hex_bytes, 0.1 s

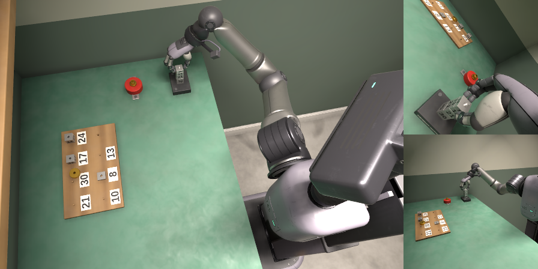R -39 803 606, -1 100 -1, -97 -1 -24, 26, tips 12 18 104, 19 57 105, 5 57 106, -8 36 47. Base. Camera 902, 4 91 41, 100 -5 0

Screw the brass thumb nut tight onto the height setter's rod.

8008008008008008009648008008008008008008008008008007F380D800800800
